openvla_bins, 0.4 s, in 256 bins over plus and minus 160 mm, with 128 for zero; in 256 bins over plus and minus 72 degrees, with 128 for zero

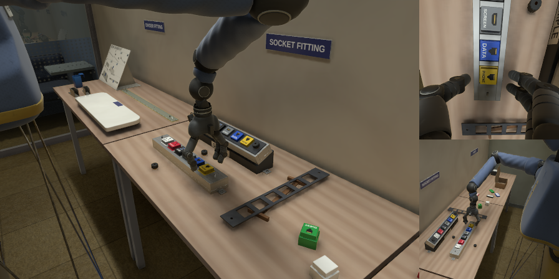R -12 75 1081, 5 89 46, 83 -29 47, 78, tips 0 -51 177, 15 50 178, -15 49 178. Base. Camera 1396, -4 -90 -43

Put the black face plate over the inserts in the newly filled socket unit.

148 83 94 136 116 101 131 128 128 128 128 128 128 128 128 128 128 128 128
